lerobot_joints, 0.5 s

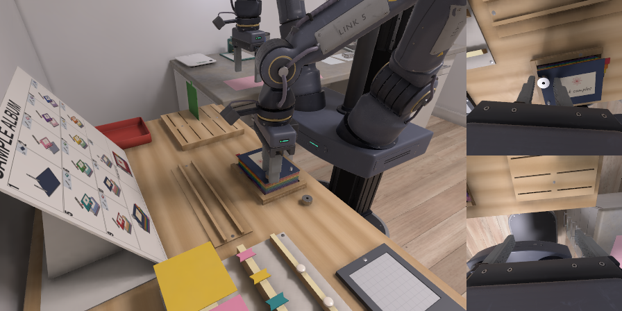R joints -23 3 7 119 -19 70 38, 308 -129 162, 0 0 -100, 0 -100 0, 110. L joints 7 26 14 103 -31 58 -171, 448 211 65, 0 0 -100, -27 -96 0, 33. Torso joints 384. Base. Camera 722 581 413, -37 -74 -56, -89 46 -2
{"right_j1.pos": -22.8, "right_j2.pos": 3.1, "right_j3.pos": 7.1, "right_j4.pos": 118.6, "right_j5.pos": -18.9, "right_j6.pos": 69.7, "right_j7.pos": 38.4, "right_grip.pos": 100, "left_j1.pos": 6.6, "left_j2.pos": 26.0, "left_j3.pos": 14.3, "left_j4.pos": 103.4, "left_j5.pos": -31.5, "left_j6.pos": 57.9, "left_j7.pos": -170.6, "left_grip.pos": 30, "t1.pos": 383.7, "forward.pos": 0.0, "left.pos": 0.0, "turn_left.pos": 0.0}

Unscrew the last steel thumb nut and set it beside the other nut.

{"right_j1.pos": -22.8, "right_j2.pos": 3.2, "right_j3.pos": 7.1, "right_j4.pos": 118.8, "right_j5.pos": -19.0, "right_j6.pos": 69.5, "right_j7.pos": 38.4, "right_grip.pos": 100, "left_j1.pos": 15.8, "left_j2.pos": 27.7, "left_j3.pos": 26.2, "left_j4.pos": 103.6, "left_j5.pos": -37.3, "left_j6.pos": 60.3, "left_j7.pos": -172.6, "left_grip.pos": 10, "t1.pos": 384.8, "forward.pos": -0.1, "left.pos": 0.0, "turn_left.pos": 0.0}
